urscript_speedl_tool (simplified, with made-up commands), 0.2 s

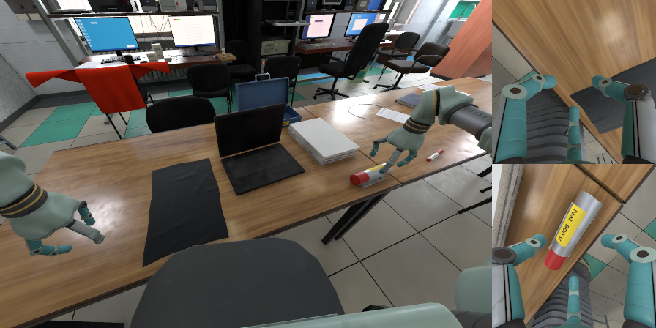R 536 440 449, 0 100 0, 36 0 -93, 89, tips 0 -53 147, 45 26 146, -45 26 146. L -403 415 161, 0 100 0, -30 0 95, 59, tips 0 38 146, 33 -19 146, -33 -19 146. Base. Head -6 45. Camera 1303, 0 71 71, 100 0 0

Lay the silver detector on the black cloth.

right: speedl(in_tool([-0.015, 0.001, 0.162, 0.00, 0.00, 0.00]), a=5)
right: rq_move(95)
right: set_thumb([0.000, 0.000, 0.000])
right: set_index([0.000, 0.000, 0.000])
right: set_middle([0.000, 0.000, 0.000])
left: speedl(in_tool([0.000, 0.000, 0.000, 0.00, 0.00, 0.00]), a=5)
left: rq_move(148)
left: set_thumb([0.000, 0.000, 0.000])
left: set_index([0.000, 0.000, 0.000])
left: set_middle([0.000, 0.000, 0.000])
set_base([0.000, 0.000, 0.00])
set_head([0.00, 0.00])
